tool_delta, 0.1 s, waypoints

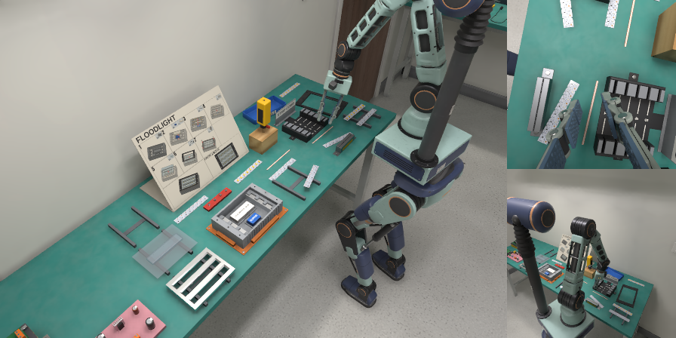R 282 989 1339, -22 97 -14, -96 -18 23, 34. Base. Camera 1112, -1 69 72, 100 1 0

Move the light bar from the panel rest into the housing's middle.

R453474493501502513500 B500500500
